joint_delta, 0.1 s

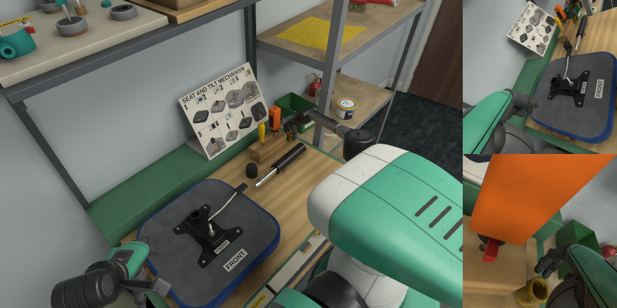R joints 77 44 -81 25 82 -41 9, 647 -571 57, -1 0 -100, 90 -43 -1, 54, tips 15 12 124, 23 81 126, 6 81 125, -10 40 66, -21 40 60. L joints 95 96 -50 116 121 -89 -16, 343 338 418, 1 0 -100, -70 71 -1, 96, tips 15 12 123, 21 -106 124, 4 -106 125, -13 -107 122, -28 -104 102. Torso joints 271. Base. Camera -8 368 1027, 55 -46 -69, -69 -72 -8

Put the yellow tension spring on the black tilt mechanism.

R500496502491503500493494t500505500i500495500m500495500r500501501l500500500 B500500500
